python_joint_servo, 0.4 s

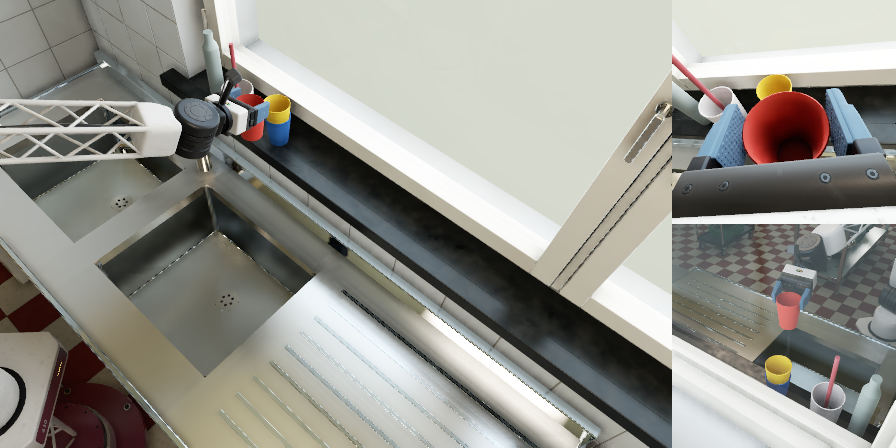R joints -27 4 4 104 95 26 75, 768 472 501, 55 77 -31, 81 -58 0, 73. Camera 879 -452 1304, 7 58 -81, 100 -6 5
arm.servo_j([-0.470, 0.078, 0.078, 1.812, 1.660, 0.456, 1.310])
arm.gripper.move(0.073)

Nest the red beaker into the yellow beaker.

arm.servo_j([-0.483, 0.097, 0.076, 1.791, 1.655, 0.443, 1.320])
arm.gripper.move(0.068)
